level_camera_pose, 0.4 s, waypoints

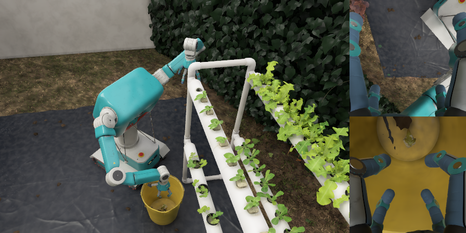R -52 1505 927, 1 100 0, 57 0 82, 59, tips 0 -37 123, 37 0 123, 0 36 123, -36 0 123. L 101 878 1352, 1 100 0, -57 0 -82, 126, tips 0 73 123, 73 0 123, 0 -73 123, -73 0 123. Camera 1750, 1 67 74, 100 -1 0
R487876482501600500557500582059t500500500i500500500m500500500r500500500 L525720588501600500443500418126t500500500i500500500m500500500r500500500

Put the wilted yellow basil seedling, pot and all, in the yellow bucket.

R479857482501600500557500582075t500492500i508500500m500508500r492500500
